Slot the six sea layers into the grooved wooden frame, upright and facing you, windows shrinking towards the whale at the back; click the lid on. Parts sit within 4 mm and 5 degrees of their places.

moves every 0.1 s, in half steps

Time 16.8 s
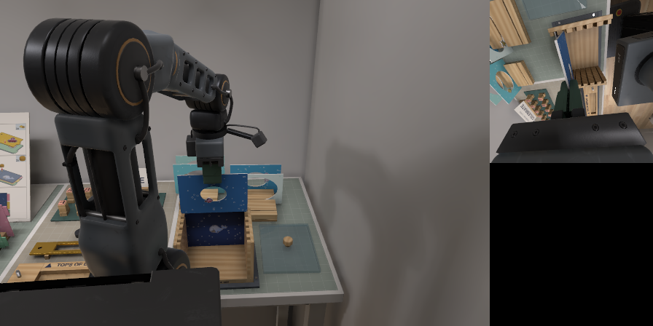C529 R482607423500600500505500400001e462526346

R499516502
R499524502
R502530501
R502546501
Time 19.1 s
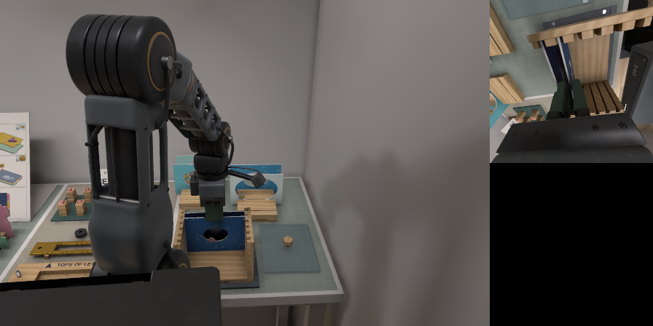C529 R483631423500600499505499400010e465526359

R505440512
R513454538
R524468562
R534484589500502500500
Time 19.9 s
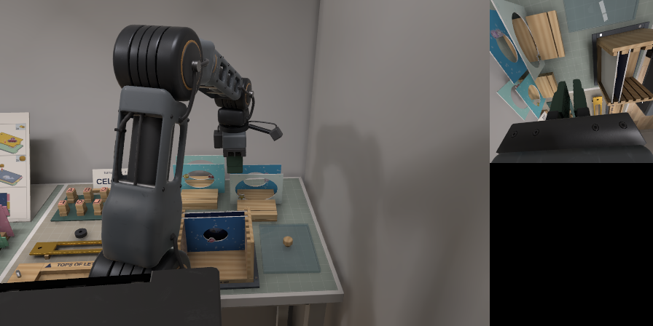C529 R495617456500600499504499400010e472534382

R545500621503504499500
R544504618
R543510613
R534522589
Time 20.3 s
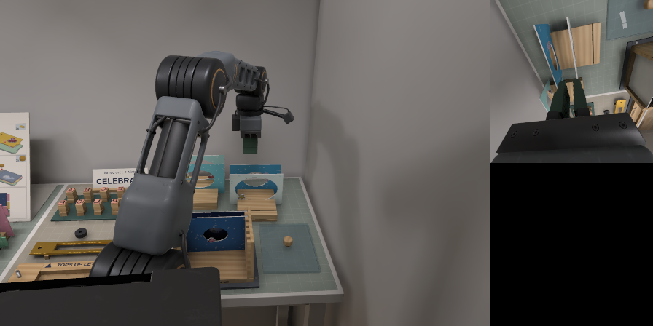C529 R504618482500600499502499400010e479550403

R523532560503502499500
R511540532
R505542512
R501528503
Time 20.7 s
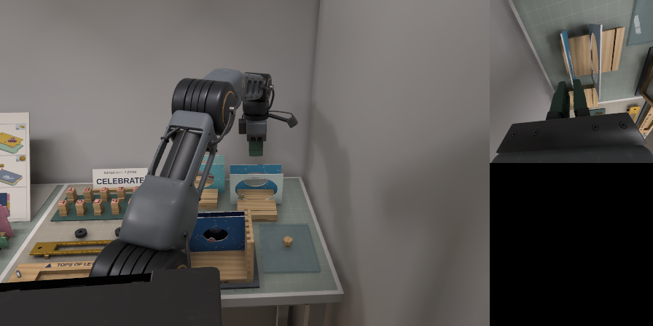C529 R508626490500600500502500400010e482560411

R500510500500500500500
R500500500
hold
R500502500
R500512500
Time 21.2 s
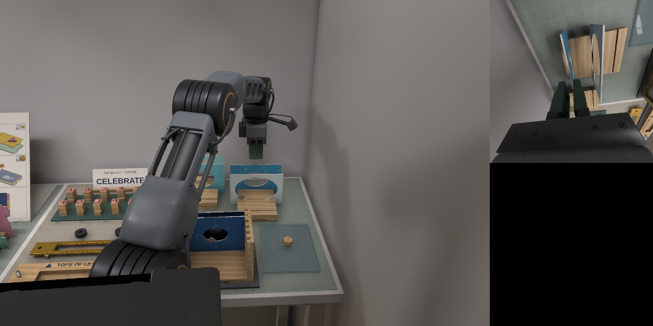C529 R508628490500600500502500400010e482560411

R500526500
R500538500
R500542500
R500534500
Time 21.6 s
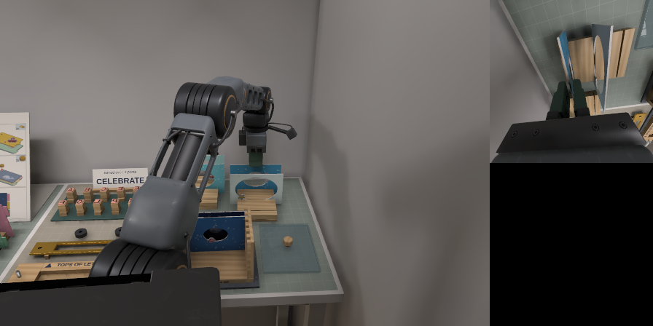C529 R508635490500600500502500400010e483562412

R500522500
R500512500
hold
hold
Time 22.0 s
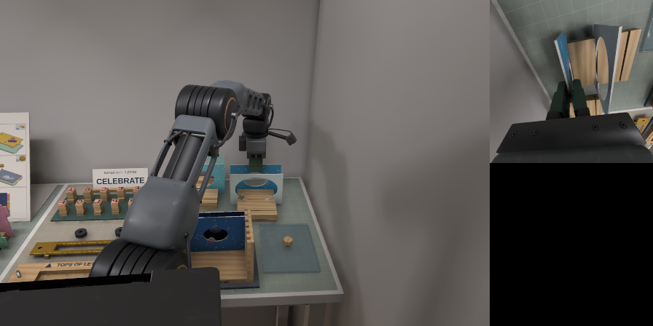C529 R508638490500600500502500400010e483563413

hold
R500498500500500500490
hold
hold
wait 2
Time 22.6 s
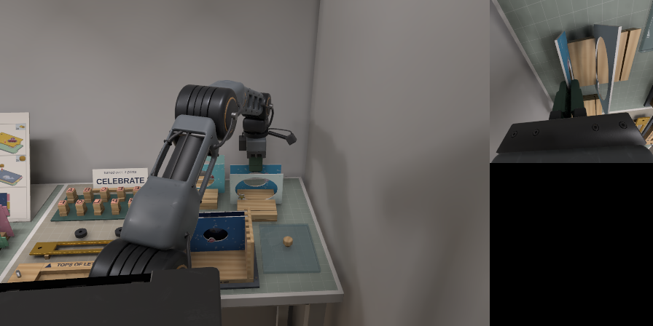C529 R508638490500600500502500400002e483563413

hold
R500488500
R500466500
R500434500
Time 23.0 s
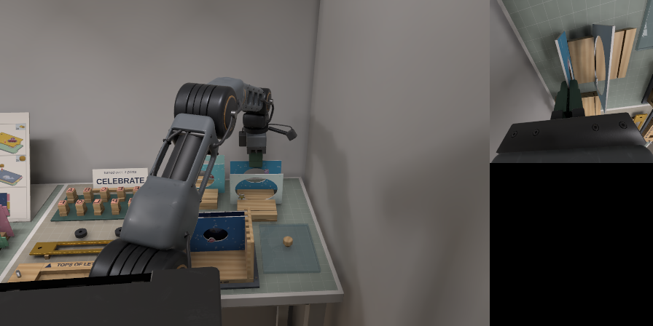C529 R508633490500600500502500400002e483562412

R500404500
R499394495
R497402489
R490426473500498500500
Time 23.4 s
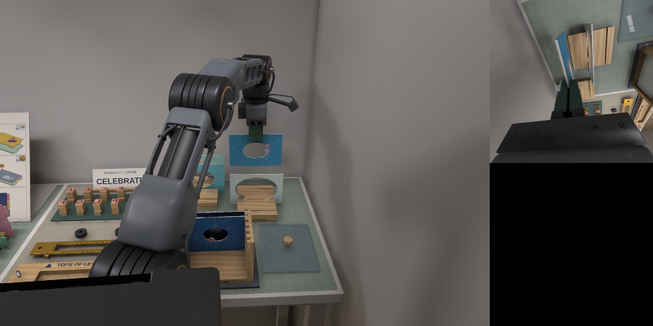C529 R507611489500600500502500400001e481557409

R480454447
R470476416
R462492390499498502500
R458500378
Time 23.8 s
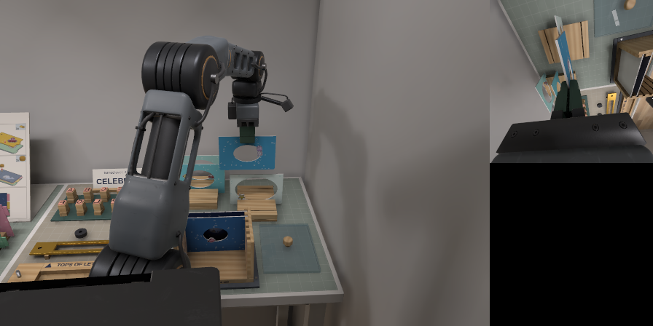C529 R501607472500600500503500400001e476540392

R456500373500498500500
R454500372
R454500372498498499500
R456502373497498501500
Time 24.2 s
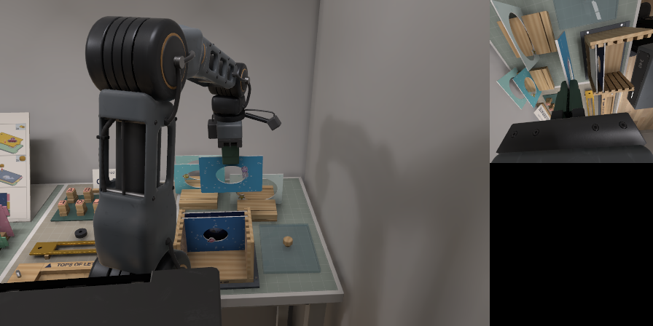C529 R492607444501600501504501400001e468528367

R457502375
R462500390
R471500418
R483500450
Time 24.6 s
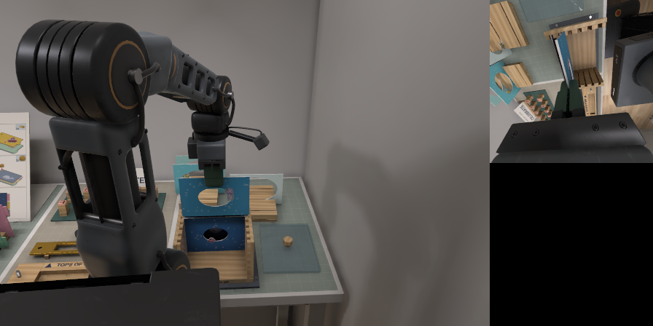C529 R483607419500600501505500400001e461526344

hold
R499500497
hold
R500500500500498500500
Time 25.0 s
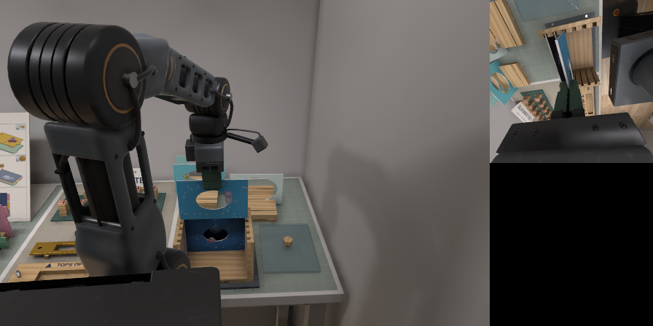C529 R483607418500600500505500400001e460526342

hold
hold
R501504503
R501512503498500499500
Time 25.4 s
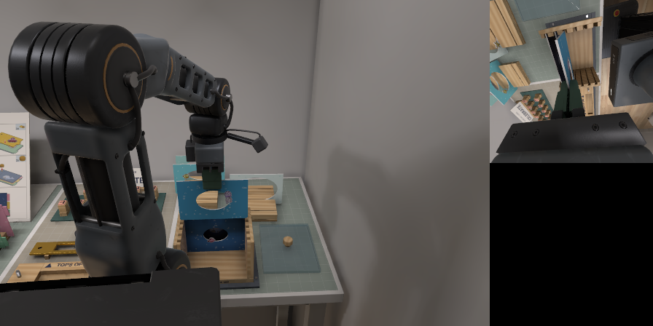C529 R483608418500600500506500400001e460526342

R502520501
R500530500
R500546500
R500562500
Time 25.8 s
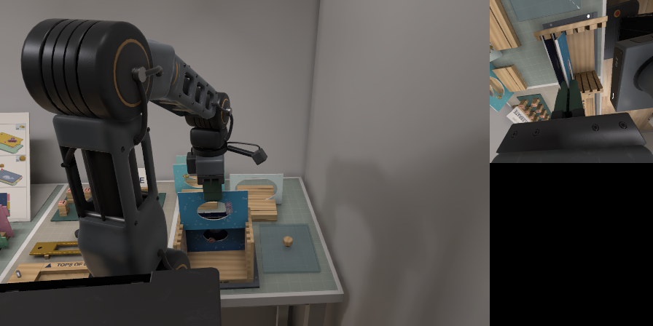C529 R483616418501600499506499400001e462526345

R500574500
R502578501
R502568501
R500552500
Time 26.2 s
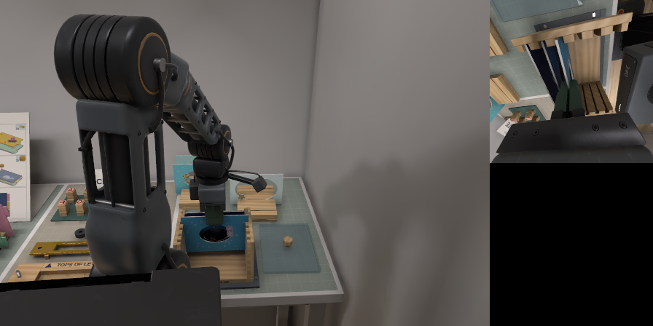C529 R483632418500600499506499400001e464526356

R500532500
R500516500
hold
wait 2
R500502500501500498510
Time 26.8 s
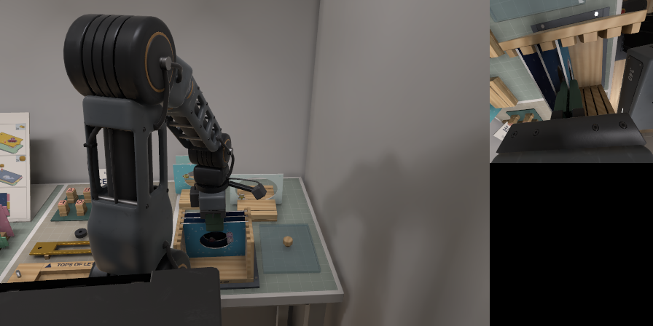C529 R483635418501600499506499400001e465527359

R500502500501500498509
hold
hold
hold
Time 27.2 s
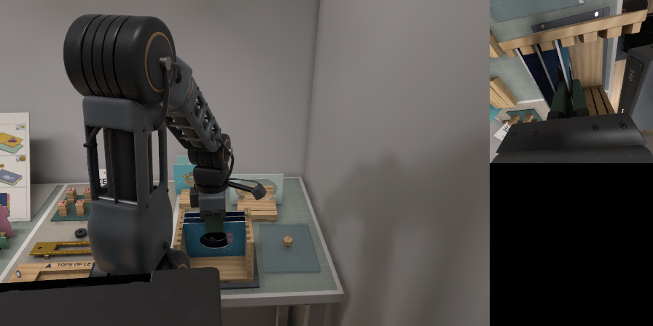C529 R483635418501600500506500400009e465527359

hold
R500482500
R500452500
R499434502
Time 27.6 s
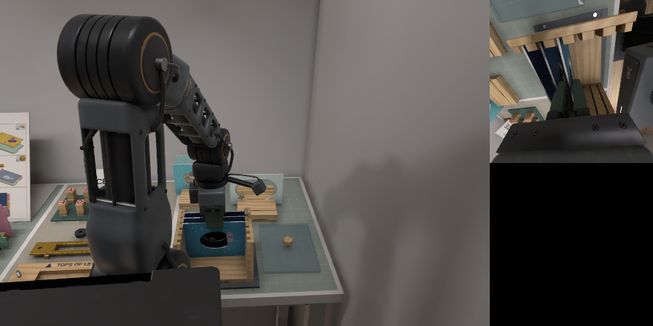C529 R483630418501600500506500400010e464526355

R498434508
R493448528
R487462557
R480478586499500502500
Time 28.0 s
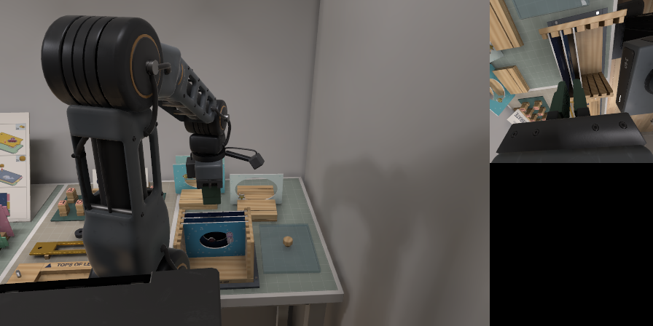C529 R481618425501600500506500400010e464526353

R475490610499502502500
R471496625
R468498630502502501500
R469500632
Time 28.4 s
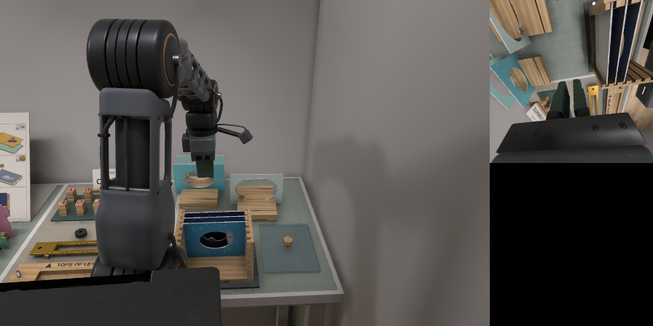C529 R475617451501600499504499400010e466530375

R469502632502502501500
R470504631
R472506623502502501500
R475516603
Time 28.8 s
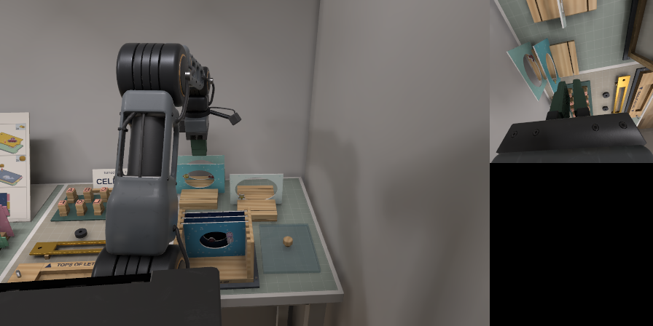C529 R469617476501600499503499400010e465543398

R482528575
R489538547
R497544521
R501536505
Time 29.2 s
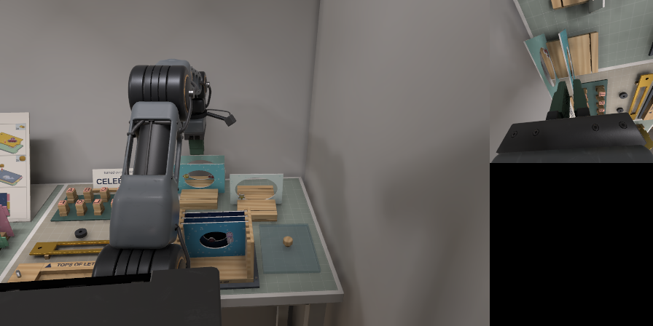C529 R466625490500600499503499400010e464553408

R502518501
hold
hold
hold
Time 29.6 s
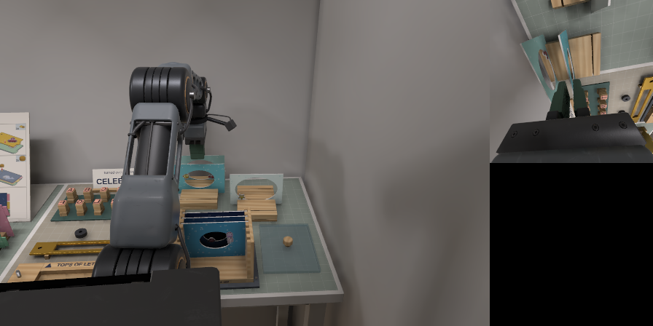C529 R466628490500600500503500400010e464553409

R501512498
R500526500
R500538500
R500540500
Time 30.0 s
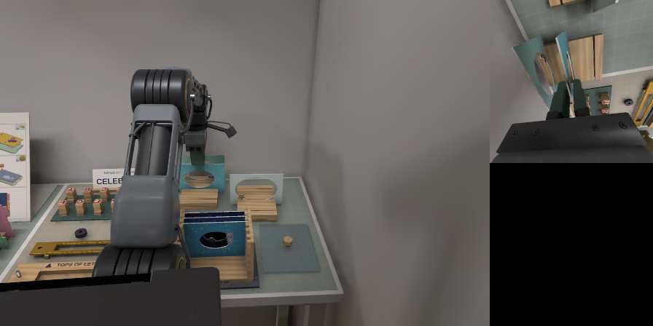C529 R466634490500600500503500400010e464555410

R500534500
R500524500
R500512500
hold
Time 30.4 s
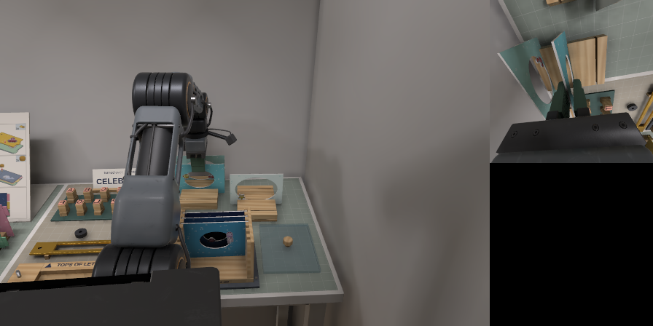C529 R466638490500600500503500400010e464556411

hold
hold
R500500500500500500490
hold
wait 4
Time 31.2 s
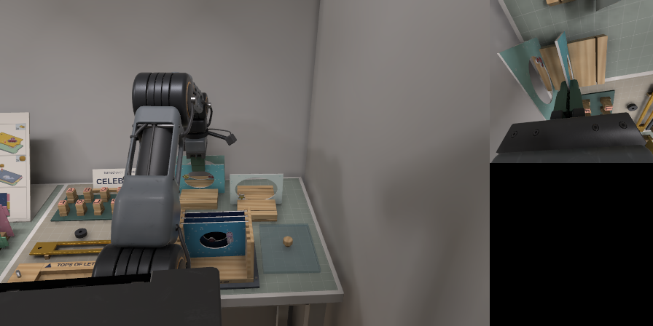C529 R466638490500600500503500400002e464556411

R500486500
R500466500
R500446496
R501434494
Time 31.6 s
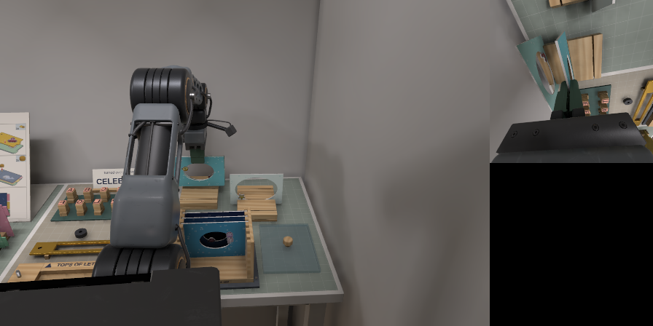C529 R466630490500600500503500400002e464554409

R504430486
R505434475
R508442463
R511450453
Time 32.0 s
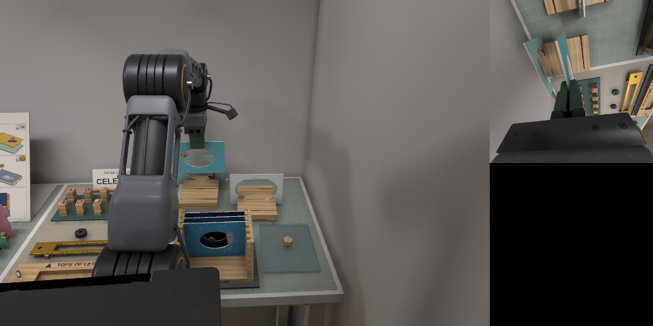C529 R467616484500600500503500400002e464546402

R514458441
R515464427500498500500
R517470420
R520478414
